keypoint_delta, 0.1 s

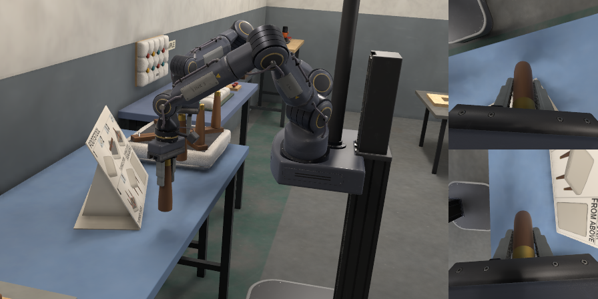R -112 521 1682, 0 100 0, -100 0 4, 33. L -133 574 1396, 0 100 0, -56 0 -83, 34. Base. Camera 734, 2 32 95, 100 -6 0

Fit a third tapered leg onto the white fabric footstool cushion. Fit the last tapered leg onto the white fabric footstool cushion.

R500500499485500501515500500 L500500499508500513492500488 B501497500
